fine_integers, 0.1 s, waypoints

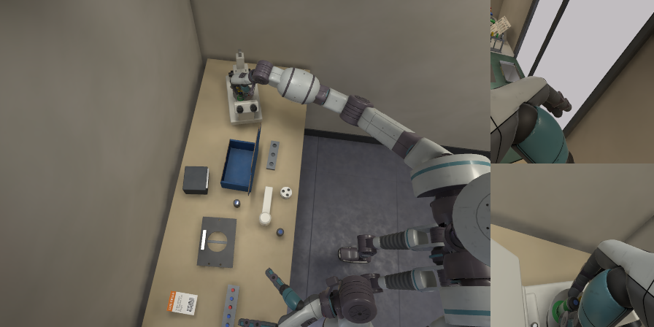R 775 -792 113, 0 0 -100, 85 -53 0, 13, tips 23 34 153, 24 79 155, 9 56 87. L 690 180 578, 78 -42 -47, -47 -88 1, 119, tips 21 14 152, 30 -130 154, 6 -130 154. Base. Camera 709 176 1518, 2 -38 -92, -100 -2 -2
77503,-79157,11273,-27475,-15202,-52,1316,2309,3373,15306,2369,7860,15509,898,5599,8682,68961,17997,57818,24124,-5935,14509,11900,2139,1364,15190,2991,-12967,15357,580,-13018,15447,0,0,0

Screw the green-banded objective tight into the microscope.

77534,-79161,11361,-27560,-15185,-64,1285,1209,3473,15306,3369,7760,15509,898,5597,8605,68964,17989,57816,24149,-5833,14466,11900,2139,1364,15190,2991,-12967,15357,580,-13018,15447,4,-2,-6
